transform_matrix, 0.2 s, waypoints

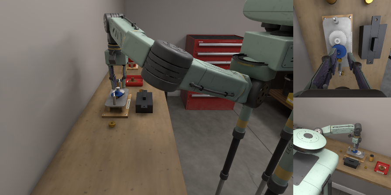R 692 -154 118, 0 0 -100, -100 6 0, 29. Base. Camera 570 534 406, 0 -89 -46, -100 0 1
matrix: -0.060 -0.998 0.001 0.692 -0.998 0.060 0.002 -0.154 -0.002 -0.001 -1.000 0.118; gripper: 0.029
base: 0.000 0.000 0.000

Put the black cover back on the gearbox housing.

matrix: -0.042 -0.999 0.001 0.653 -0.999 0.042 0.002 -0.157 -0.002 -0.001 -1.000 0.121
